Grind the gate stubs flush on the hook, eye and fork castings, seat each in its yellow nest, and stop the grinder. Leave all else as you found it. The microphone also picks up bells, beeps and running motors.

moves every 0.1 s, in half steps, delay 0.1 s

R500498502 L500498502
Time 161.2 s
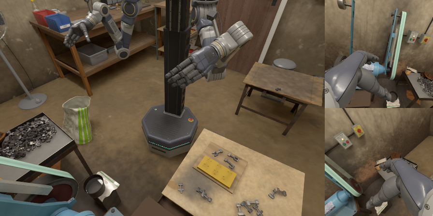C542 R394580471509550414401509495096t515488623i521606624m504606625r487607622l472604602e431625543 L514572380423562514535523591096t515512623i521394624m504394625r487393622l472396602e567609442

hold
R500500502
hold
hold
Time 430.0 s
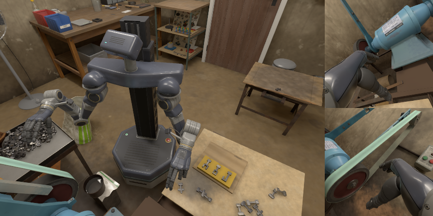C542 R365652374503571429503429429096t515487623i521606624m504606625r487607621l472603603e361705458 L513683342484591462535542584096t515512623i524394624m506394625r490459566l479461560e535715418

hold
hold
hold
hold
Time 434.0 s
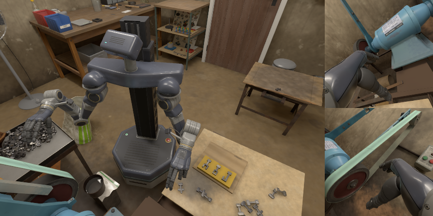C542 R365652374503571429503429429096t515487623i521606624m504606625r487607621l472603603e361705458 L513683342484591462535542584096t515512623i524394624m506394625r490459566l479461560e535715418

hold
hold
hold
hold
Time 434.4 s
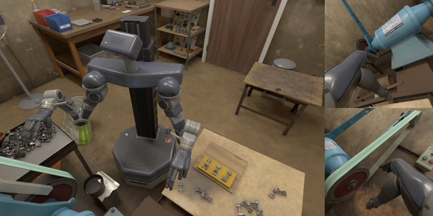C542 R365652374503571429503429429096t515487623i521606624m504606625r487607621l472603603e361705458 L513683342484591462535542584096t515512623i524394624m506394625r490459566l479461560e535715418

hold
hold
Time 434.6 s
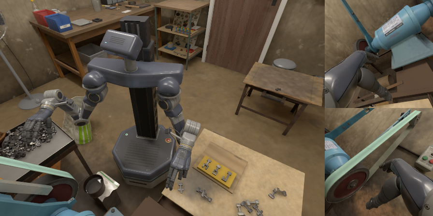C542 R365652374503571429503429429096t515487623i521606624m504606625r487607621l472603603e361705458 L513683342484591462535542584096t515512623i524394624m506394625r490459566l479461560e535715418

hold
hold
hold
hold
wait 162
done
